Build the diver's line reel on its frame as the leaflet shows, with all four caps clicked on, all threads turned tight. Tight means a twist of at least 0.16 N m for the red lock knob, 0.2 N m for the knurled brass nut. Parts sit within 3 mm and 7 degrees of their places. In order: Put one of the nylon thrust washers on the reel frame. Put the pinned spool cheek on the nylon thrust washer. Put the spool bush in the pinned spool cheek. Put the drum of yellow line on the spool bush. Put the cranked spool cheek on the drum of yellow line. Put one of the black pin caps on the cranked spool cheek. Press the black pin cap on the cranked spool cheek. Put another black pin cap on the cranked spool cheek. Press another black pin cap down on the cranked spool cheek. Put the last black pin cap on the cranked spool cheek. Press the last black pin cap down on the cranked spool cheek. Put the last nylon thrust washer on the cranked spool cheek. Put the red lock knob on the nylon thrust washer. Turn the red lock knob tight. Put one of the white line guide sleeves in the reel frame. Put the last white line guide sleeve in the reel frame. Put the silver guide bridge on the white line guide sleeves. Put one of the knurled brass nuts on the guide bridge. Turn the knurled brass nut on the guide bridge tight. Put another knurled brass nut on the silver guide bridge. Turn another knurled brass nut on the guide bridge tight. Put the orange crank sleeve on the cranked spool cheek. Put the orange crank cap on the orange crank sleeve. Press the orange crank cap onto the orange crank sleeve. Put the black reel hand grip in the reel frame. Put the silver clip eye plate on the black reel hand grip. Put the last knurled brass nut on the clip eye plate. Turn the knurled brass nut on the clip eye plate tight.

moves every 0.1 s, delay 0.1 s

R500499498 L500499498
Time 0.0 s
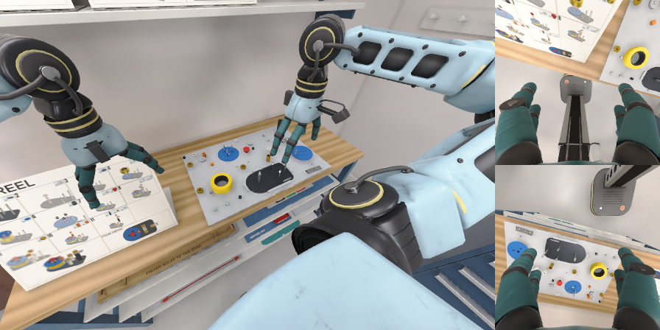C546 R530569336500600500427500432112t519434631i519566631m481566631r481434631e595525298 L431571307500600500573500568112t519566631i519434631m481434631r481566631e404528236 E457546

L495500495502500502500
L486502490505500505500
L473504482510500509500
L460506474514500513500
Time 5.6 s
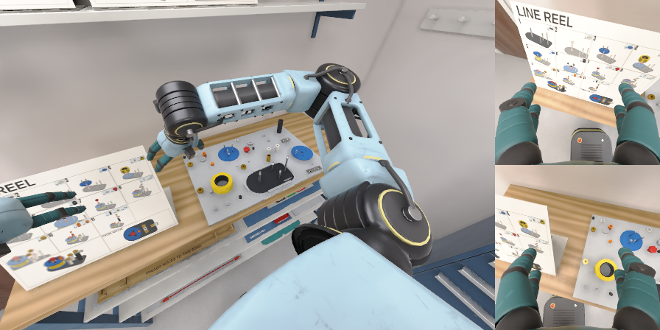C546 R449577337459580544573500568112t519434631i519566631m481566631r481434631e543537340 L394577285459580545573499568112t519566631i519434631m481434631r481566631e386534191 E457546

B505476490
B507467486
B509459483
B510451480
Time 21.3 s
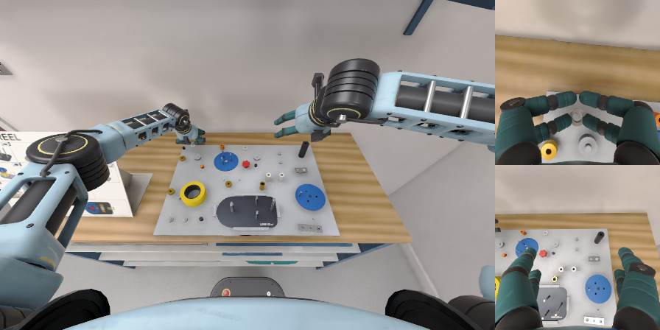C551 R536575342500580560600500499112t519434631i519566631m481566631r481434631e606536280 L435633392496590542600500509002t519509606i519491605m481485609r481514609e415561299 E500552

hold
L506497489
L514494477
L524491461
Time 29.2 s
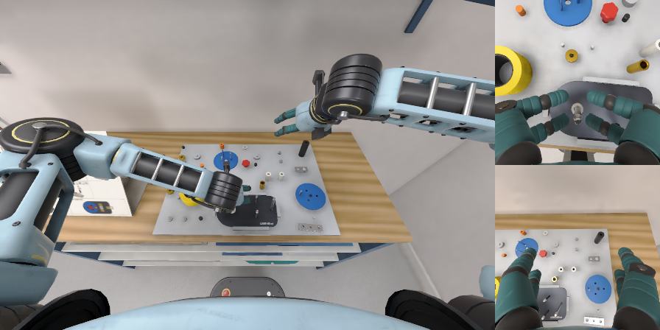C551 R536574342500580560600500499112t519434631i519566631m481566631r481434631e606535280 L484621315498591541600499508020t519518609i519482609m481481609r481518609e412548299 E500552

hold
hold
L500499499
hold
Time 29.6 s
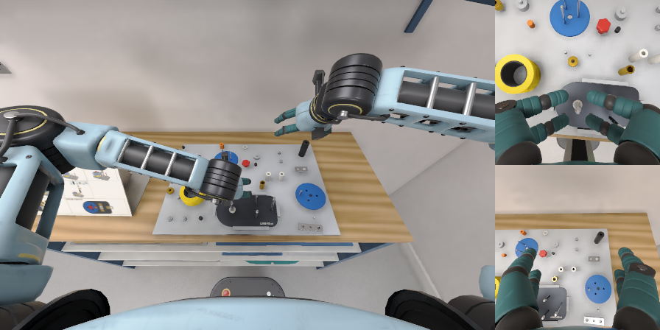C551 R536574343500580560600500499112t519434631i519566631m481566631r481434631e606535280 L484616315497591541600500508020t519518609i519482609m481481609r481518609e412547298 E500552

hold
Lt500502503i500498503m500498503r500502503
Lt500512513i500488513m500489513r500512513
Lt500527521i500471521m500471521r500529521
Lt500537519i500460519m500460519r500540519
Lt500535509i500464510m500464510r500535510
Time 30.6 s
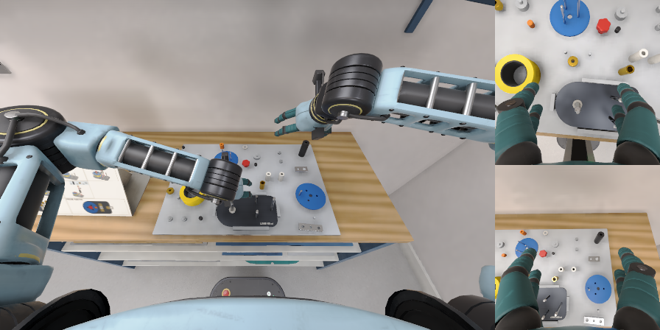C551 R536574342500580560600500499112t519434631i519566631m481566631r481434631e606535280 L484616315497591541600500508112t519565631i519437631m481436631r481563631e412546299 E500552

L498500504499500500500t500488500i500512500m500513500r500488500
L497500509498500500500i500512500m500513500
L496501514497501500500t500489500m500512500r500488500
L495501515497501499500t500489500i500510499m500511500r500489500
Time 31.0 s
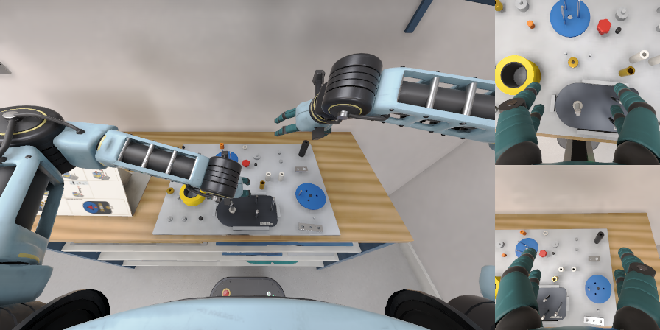C551 R536574343500580560600500499112t519434631i519566631m481566631r481434631e606535280 L483616317497592539600500508095t519555631i519444632m481445631r481555631e411547298 E500552

L495501516496501499500t500489500i500510500m500512500r500489500
L495501516496500500500t500489500i500511500m500512500r500489500
L496501517496500500500t500489500i500511500m500511500r500489500
L496501517496501500500t500489500i500511500m500511500r500489500
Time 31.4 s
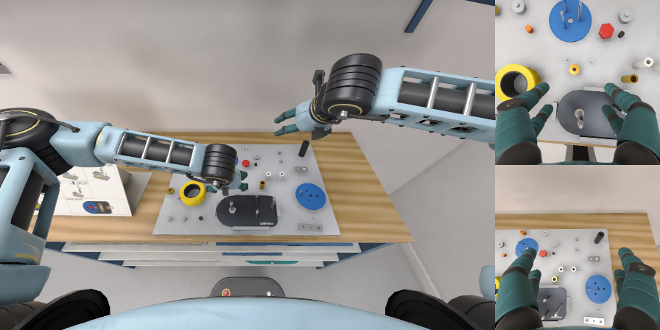C551 R536574342500580560600500499112t519434631i519566631m481566631r481434631e606535280 L482616323498594535600500507074t519544631i519454631m481456631r481545631e409547297 E500552

L495501517496501499500t500489500i500511500m500512500r500489500
L495501517497501499500t500488500i500511500m500512500r500488500
L495501517497500499500t500488500i500512500m500512500r500488500
L495501517496500500500t500487500i500512500m500512500r500488500
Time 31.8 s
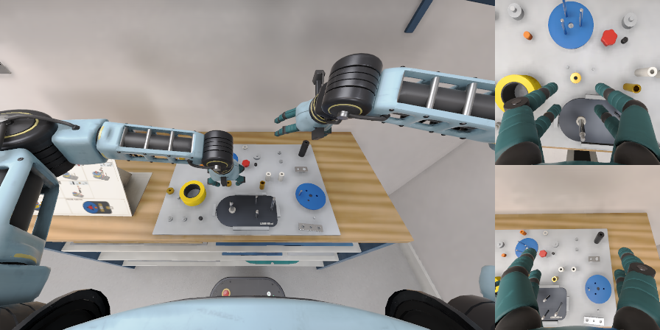C551 R536574342500580560600500499112t519434631i519566631m481566631r481434631e606535280 L481617329499595530600500506048t519531631i519466632m481469631r481533631e408547297 E500552

L495501517496501500500t500494500i500513500m500511500r500488500
L495501517496501500500t500494500i500506500m500506500r500494500
L495501517497501499500i500506500m500504500r500495500
L495501517496501499500t500495499i500505499m500505499r500495499
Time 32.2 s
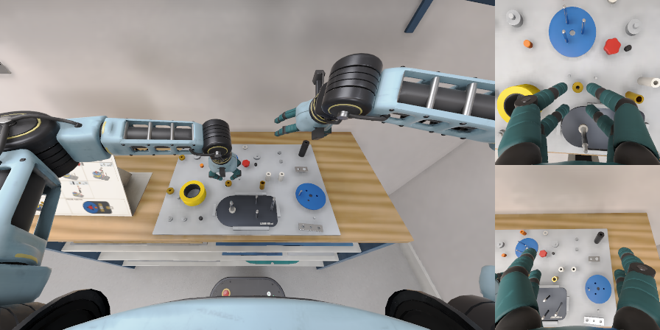C551 R536574342500580560600500499112t519434631i519566631m481566631r481434631e606535280 L479618335499597525600500505024t519520632i519479632m481481631r481520632e409548297 E500552

L495501517496501500500t500499500i500503500m500502500r500498500
L495501517496501500500
L496501517497500500500t500501500m500499500
L495501517497500500500
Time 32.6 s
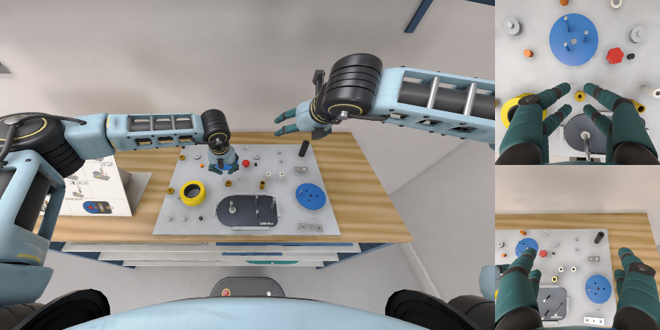C551 R536574342500580560600500499112t519434631i519566631m481566631r481434631e606535280 L478618342499598520600500504018t519517631i519483631m481484631r481517631e410549298 E500552

L495501517497500500500
L495501516496501499500
L496501516496501499500
L495501517496501500500
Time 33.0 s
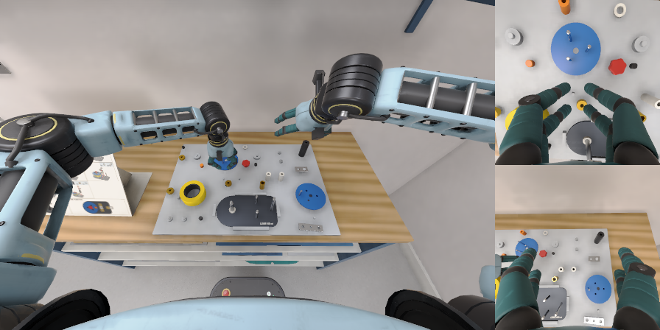C551 R536574342500580560600500499112t519434631i519566631m481566631r481434631e606535280 L476619349500599514600500503018t519517631i519482632m481483631r481517631e413551299 E500552

L495501517497501500500
L495501517497501500500
L495501517497500500500
L496501516497500500500
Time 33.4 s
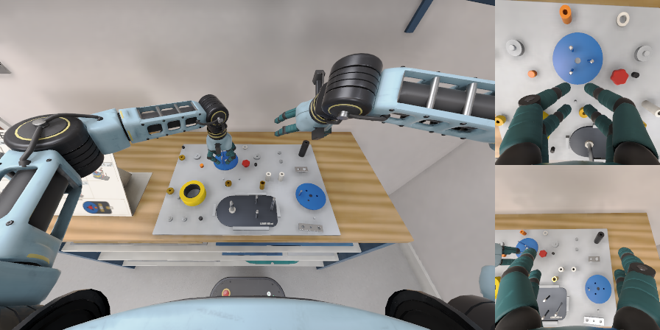C551 R536574342500580560600500499112t519434631i519566631m481566631r481434631e606535280 L474620355500600510600500502018t519517631i519482632m481483631r481517631e416552300 E500552

L496501516497500500500
L496501515497501500500
L496501514497501500500
L496501512497501500500
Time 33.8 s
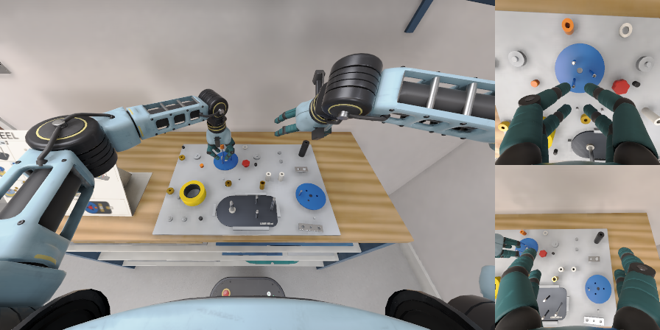C551 R536574342500580560600500499112t519434631i519566631m481566631r481434631e606535280 L473620361500600505600500502018t519517631i519482632m481483631r481517631e422553302 E500552

L496500511
L497500510498500500500
L497500509
L497500507498500500500
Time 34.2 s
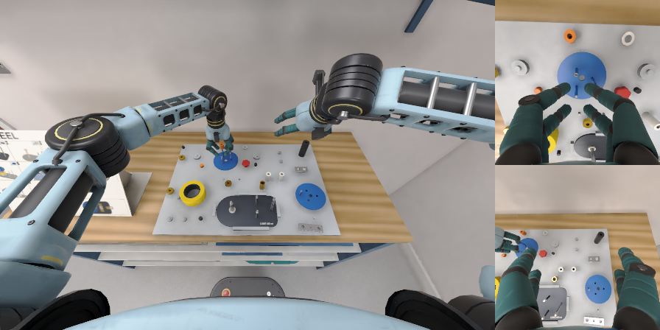C551 R536574342500580560600500499112t519434631i519566631m481566631r481434631e606535280 L472621366500600501600500501018t519517631i519482632m481483631r481517631e429555303 E500552

L498500504
hold
hold
L499499499
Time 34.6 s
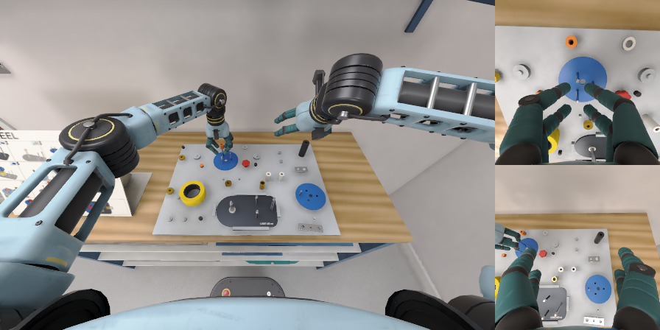C551 R536574342500580560600500499112t519434631i519566631m481566631r481434631e606535280 L471621368500600499600500501018t519517631i519482632m481483631r481517631e431555303 E500552

hold
hold
L500507498501501500500
L500513498
L499517498501501500500
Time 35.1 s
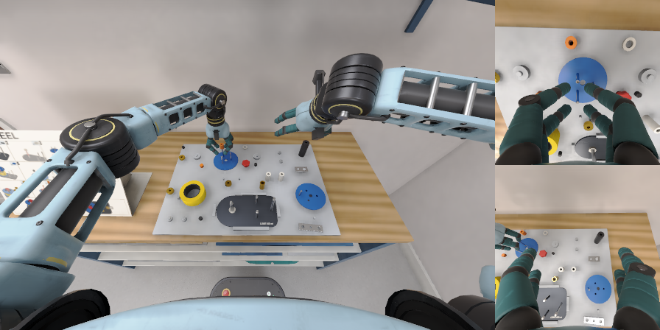C551 R536574342500580560600500499112t519434631i519566631m481566631r481434631e606535280 L471622368500600500600500501018t519517631i519482632m481483631r481517631e431555303 E500552

L499515499
L499513499
L500511498
L500507498
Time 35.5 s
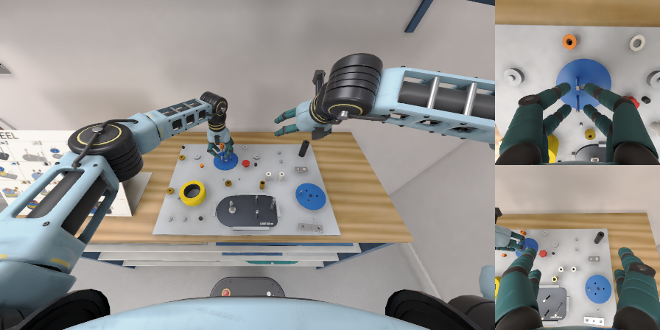C551 R536574342500580560600500499112t519434631i519566631m481566631r481434631e606535280 L471628368500600500600500500018t519517631i519482632m481483631r481517631e432558303 E500552

hold
hold
Lt500495500i500506500m500505500r500494500
hold
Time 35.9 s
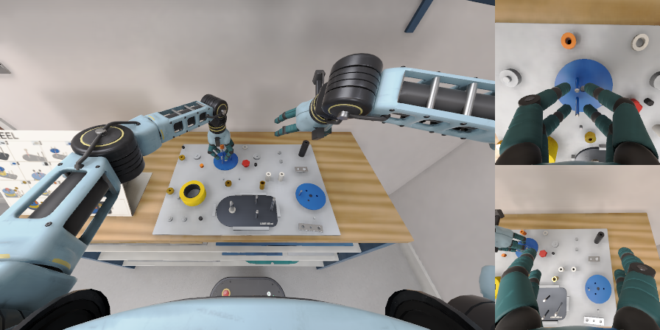C551 R536574342500580560600500499112t519434631i519566631m481566631r481434631e606535280 L471629368500600500600500500016t519516631i519483632m481484631r481516631e432559303 E500552

Lt500495500i500506500m500505500r500494500
Lt500495500i500506500m500505500r500494500
Lt500495500i500506500m500505500r500494500
Lt500495500i500506500m500505500r500494500
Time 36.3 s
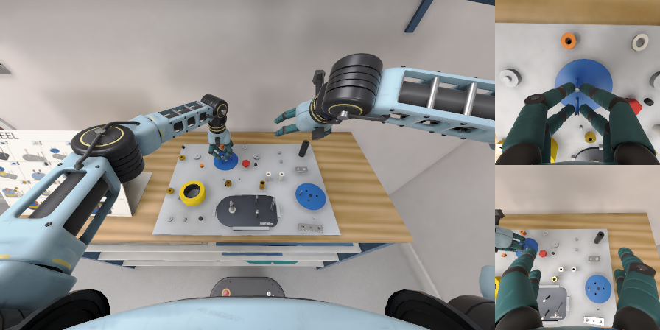C551 R536574342500580560600500499112t519434631i519566631m481566631r481434631e606535280 L471629368500600500600500500003t519510631i519490632m481489631r481510632e432559303 E500552

L499498498t500499500i500503499m500501500r500498499
L499493498t500496498i500508496m500506497r500493496
L499486499t500493496i500514493m500512494r500487493
L499480499t500490495i500516492m500515492r500484492
